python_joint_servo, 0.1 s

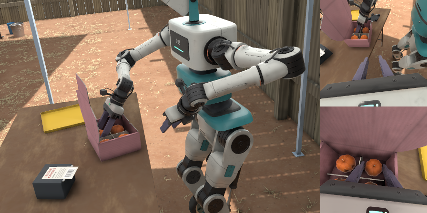R joints 64 23 -86 101 -150 78 77, 547 -42 834, 59 5 -81, 8 -100 0, 68. L joints 54 106 -67 125 -45 55 -74, 323 286 974, 18 -67 -72, -97 -26 0, 39. Torso joints 367. Base. Camera 706 1440 1633, -27 -86 -42, -94 34 -9
right.servo_j([1.109, 0.399, -1.504, 1.758, -2.620, 1.365, 1.349])
right.gripper.move(0.068)
left.servo_j([0.948, 1.849, -1.172, 2.184, -0.792, 0.955, -1.284])
left.gripper.move(0.039)
torso.move(0.367)
base.move(0.000, 0.000, 0.000)

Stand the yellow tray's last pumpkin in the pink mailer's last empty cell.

right.servo_j([1.109, 0.399, -1.503, 1.758, -2.619, 1.365, 1.348])
right.gripper.move(0.075)
